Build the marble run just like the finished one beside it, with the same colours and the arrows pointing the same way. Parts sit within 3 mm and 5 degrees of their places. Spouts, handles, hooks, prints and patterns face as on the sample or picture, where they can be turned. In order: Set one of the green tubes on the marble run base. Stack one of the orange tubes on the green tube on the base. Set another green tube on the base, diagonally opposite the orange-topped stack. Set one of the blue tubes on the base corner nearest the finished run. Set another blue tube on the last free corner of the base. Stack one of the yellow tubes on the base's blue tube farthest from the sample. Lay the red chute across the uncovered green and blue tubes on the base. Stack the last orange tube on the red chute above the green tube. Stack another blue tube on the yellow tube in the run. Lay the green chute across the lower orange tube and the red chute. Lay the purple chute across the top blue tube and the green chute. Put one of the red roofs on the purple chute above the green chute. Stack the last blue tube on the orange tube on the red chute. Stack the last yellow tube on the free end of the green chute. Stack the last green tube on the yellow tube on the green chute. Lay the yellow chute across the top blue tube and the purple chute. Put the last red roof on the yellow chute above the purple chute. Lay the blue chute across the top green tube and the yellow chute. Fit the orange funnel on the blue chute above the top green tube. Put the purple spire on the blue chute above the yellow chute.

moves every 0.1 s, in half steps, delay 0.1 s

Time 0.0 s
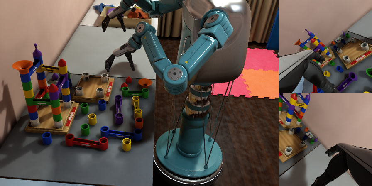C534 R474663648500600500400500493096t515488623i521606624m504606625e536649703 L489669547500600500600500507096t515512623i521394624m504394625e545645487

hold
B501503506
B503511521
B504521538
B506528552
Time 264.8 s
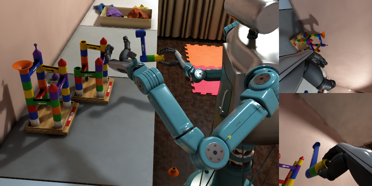C534 R542681600404519520490408539029t515525624i521568625m504569625e662688590 L490609485490458590578441481055t515488624i521418625m505418625e563655401

R565550566493534482500e540478467
R565554564492534481500e533478480
R562558561487534480500e526482489
R561564556486534479500e519486492
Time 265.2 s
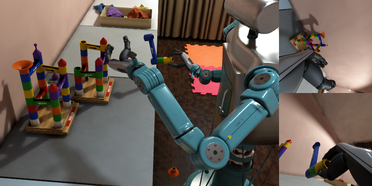C534 R556692615415533541488412546029t515525624i521568625m504569625e671684584 L490609485490458590578441481055t515488624i521418625m505418625e563655401

R559568552486532479500e512488497
R558574546484532481500e507492498
R556580542483530480500t502529490i499482494e502496504
R552584534481528478500t503532488i499480493e498502503
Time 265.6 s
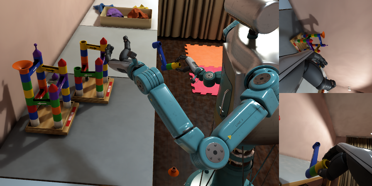C534 R570707627432550554488420558029t515525624i521568625m504569625e674681583 L490609485490458590578441481055t515488624i521418625m505418625e563655401

R548588526478528479500t502529490i499482494e493510492
R544592518477526480500t502522493i500486496m500490496e486514495
R540596510476524479500e484514505
R536600502476522479500m500490497e478518499
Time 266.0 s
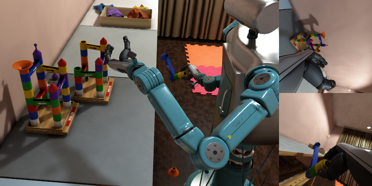C534 R581727633453567557490432572029t515524624i521568625m504569625e673682583 L490609485490458590578441481055t515488624i521418625m505418625e563655401

R531602496474520478500m501490497e476522492
R522602484473516480500e471524498
R515602476472514481500e466524505
R510600467470512480500e464526498
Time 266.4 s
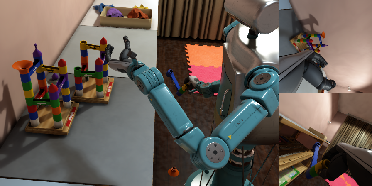C534 R588749632472583548491448585029t515524624i521568625m504569625e667687583 L490609485490458590578441481055t515488624i521418625m505418625e563655401

R504598461469510482500e460528493
R496596452468506483500e456528499
R490592447468504483500e451526506
R483586442469502484500e448526499
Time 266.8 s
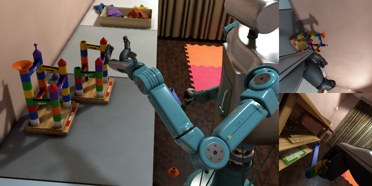C534 R590771623486594530492469595029t515524624i522568625m504570625e659692582 L490609485490458590578441481055t515488624i521418625m505418625e563655401

R477580438471500486500
R474566441474498488500
R477548450477498490500
R485532464482498494500
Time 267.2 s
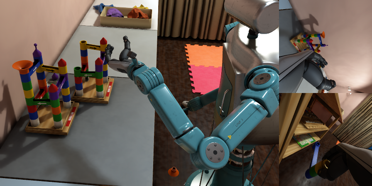C534 R586788610497599510491490599029t515524624i522568625m504570625e648698581 L490609485490458590578441481055t515488624i521418625m505418625e563655401

R489520474490498497500
R492510487496498499500
R496506495
R498502499498500499500
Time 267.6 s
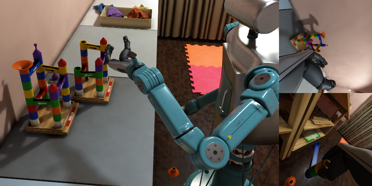C534 R584793604500600501489499599029t515524624i522568625m504570625e643699579 L490609485490458590578441481055t515488624i521418625m505418625e563655401

hold
hold
hold
hold
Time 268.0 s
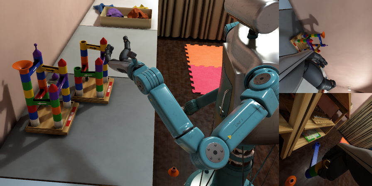C534 R583794603500600500489500599029t515524624i522568625m504570625e643700579 L490609485490458590578441481055t515488624i521418625m505418625e563655401

hold
R499498502
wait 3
R500502500 L500502500
R502508501e501508498 L498510499e498514503
R503518500e504518495 L497522500e494530505
R503530500e502528494 L497532500e491542506
